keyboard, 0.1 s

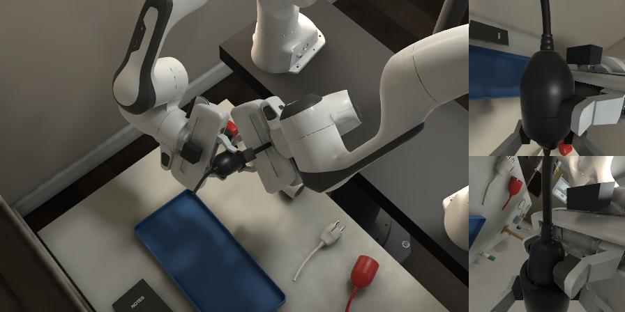R -41 1175 667, 79 -3 -61, 33 -82 46, 49. L -15 1195 692, -83 56 -8, -41 -50 76, 35. Camera 1393, -2 86 50, 100 2 0

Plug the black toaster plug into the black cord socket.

R> x10 L> d1 f3 w3 x35
